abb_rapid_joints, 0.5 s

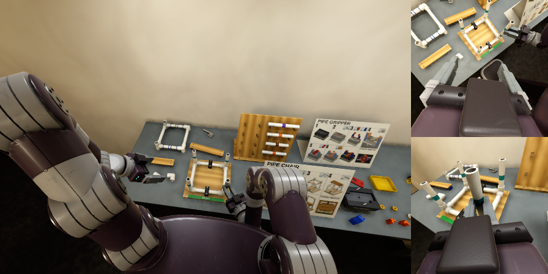R joints -9 80 58 74 -22 -108 -11, 375 -55 133, 84 50 -20, 51 -86 -1, 20. L joints 46 15 7 147 -106 -39 18, 306 249 388, 42 -44 -79, -72 -69 1, 94. Torso joints 875. Base. Camera 16 12 986, 62 8 -78, 13 -99 0
T_ROB_R: MoveAbsJ [-9.2,79.8,57.6,73.7,-22.4,-107.6,-10.9], vmax, fine, tool0;
T_ROB_R: g_MoveTo 19.9;
T_ROB_L: MoveAbsJ [46.0,15.3,7.0,146.9,-106.2,-39.2,17.6], vmax, fine, tool0;
T_ROB_L: g_MoveTo 94.0;
Set_torso [875.5];
Set_base [0.0,0.0,0.0];

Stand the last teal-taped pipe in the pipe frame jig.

T_ROB_R: MoveAbsJ [-9.2,81.8,56.9,71.9,-22.5,-106.8,-10.8], vmax, fine, tool0;
T_ROB_R: g_MoveTo 0.0;
Set_base [0.1,0.0,0.0];
